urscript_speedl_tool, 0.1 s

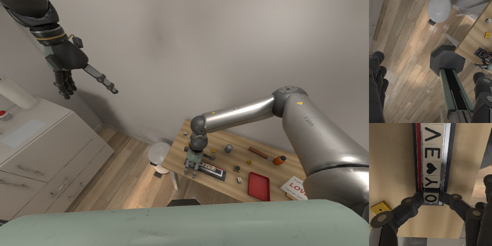R 52 678 258, -3 100 3, -29 2 -96, 18, tips 0 -18 145, 23 82 144, 0 17 146, -23 78 145. L -318 265 345, 0 100 0, 100 0 4, 126, tips 0 76 145, 23 -74 147, 0 -74 147, -23 -74 147. Base. Camera 729, 0 79 61, 100 0 0

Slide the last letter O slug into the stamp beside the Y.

speedl(in_tool([0.040, 0.005, -0.002, 0.00, 0.00, 0.00]), a=5) # right
rq_move(249) # right
set_thumb([0.000, 0.000, 0.000]) # right
set_index([0.000, 0.000, 0.000]) # right
set_middle([0.000, 0.000, 0.000]) # right
set_ring([0.000, 0.000, 0.000]) # right
speedl(in_tool([0.000, 0.000, 0.000, 0.00, 0.00, 0.00]), a=5) # left
rq_move(0) # left
set_thumb([0.000, 0.000, 0.000]) # left
set_index([0.000, 0.000, 0.000]) # left
set_middle([0.000, 0.000, 0.000]) # left
set_ring([0.000, 0.000, 0.000]) # left
set_base([0.000, 0.000, 0.00])
